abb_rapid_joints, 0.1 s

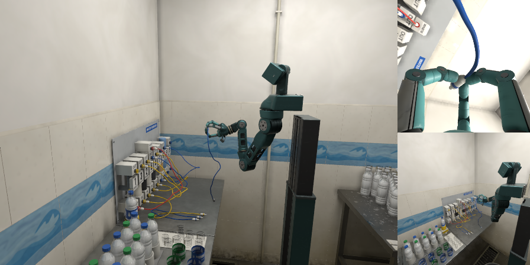R joints 55 26 144 57 -110 -17, 469 -176 562, 95 19 25, -26 7 96, 11, tips 0 -19 136, 10 6 135, -10 6 136. Torso joints 798. Base. Camera 332 1459 849, 11 -97 -20, -99 -11 1
MoveAbsJ [54.8,26.2,143.8,57.3,-110.3,-17.0], vmax, fine, tool0;
g_MoveTo 11.4;
Set_thumb [0.0,-18.8,136.3];
Set_index [10.0,5.8,134.5];
Set_middle [-10.1,5.8,135.9];
Set_torso [798.3];
Set_base [0.0,0.0,0.0];

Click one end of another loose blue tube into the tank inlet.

MoveAbsJ [53.9,34.3,143.6,53.2,-106.8,-22.5], vmax, fine, tool0;
g_MoveTo 0.0;
Set_thumb [0.0,0.6,123.8];
Set_index [-8.8,-5.1,117.3];
Set_middle [8.8,-5.1,116.6];
